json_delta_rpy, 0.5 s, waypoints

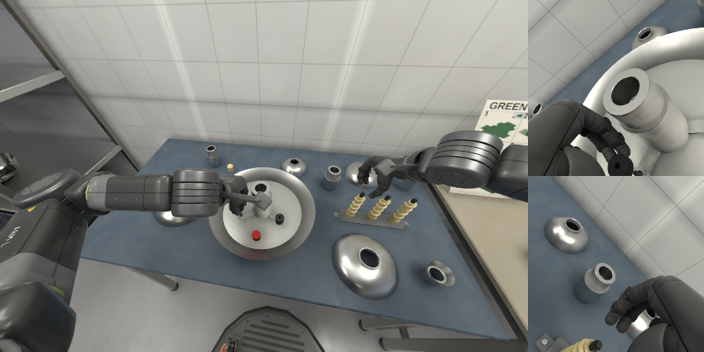R 503 -209 166, 0 0 -100, 97 25 0, 34, tips 15 22 125, 24 71 125, 7 71 125, -10 40 66, -21 39 59. L 401 138 142, 0 0 -100, -100 0 0, 16, tips 14 -30 124, 24 -60 126, 7 -63 125, -10 -42 56, -22 -42 51. Base. Head 10 39. Camera 150 14 556, 66 14 -74, 17 -98 -3

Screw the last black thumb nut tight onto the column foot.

{"right": {"position": {"x": -0.2, "y": 0.5, "z": -0.2}, "thumb": {"thumb_x": -0.3, "thumb_y": -0.2, "thumb_z": 0.0}, "index": {"index_x": -0.1, "index_y": 0.2, "index_z": 0.2}, "middle": {"middle_x": 0.0, "middle_y": 0.1, "middle_z": 0.0}, "ring": {"ring_x": -0.1, "ring_y": -0.1, "ring_z": 0.0}, "little": {"little_x": -0.3, "little_y": 0.0, "little_z": -0.6}}, "left": {"position": {"x": 0.6, "y": 0.2, "z": -6.0}, "grip": 0.02, "thumb": {"thumb_x": 1.5, "thumb_y": -12.7, "thumb_z": -3.3}, "index": {"index_x": -1.2, "index_y": 7.0, "index_z": -1.7}, "middle": {"middle_x": -0.1, "middle_y": 4.9, "middle_z": -1.8}, "ring": {"ring_x": -0.2, "ring_y": -0.2, "ring_z": 0.0}, "little": {"little_x": 0.5, "little_y": 0.1, "little_z": 0.1}}, "base": {"forward": 0.0, "left": 0.1, "turn_left": 0.0}}
